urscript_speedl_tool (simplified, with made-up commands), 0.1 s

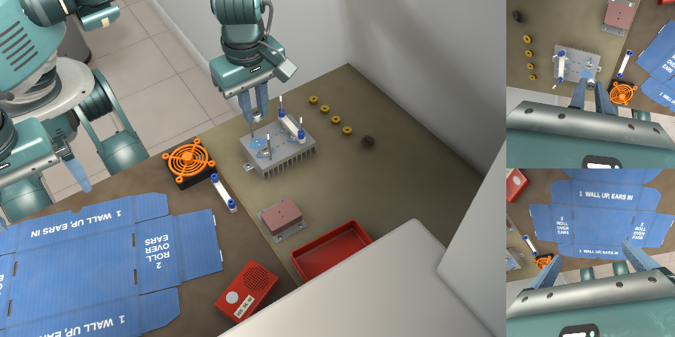R -342 471 330, 0 100 0, -87 0 -49, 110. L -52 531 537, 1 100 -1, -87 0 -49, 18. Base. Camera 1459, -8 79 61, 99 10 0

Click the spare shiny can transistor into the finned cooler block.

right: speedl(in_tool([0.000, 0.000, 0.000, 0.00, 0.00, 0.00]), a=5)
right: rq_move(0)
left: speedl(in_tool([-0.063, -0.021, 0.076, 0.00, 0.00, 0.00]), a=5)
left: rq_move(236)
set_base([0.000, 0.000, 0.00])
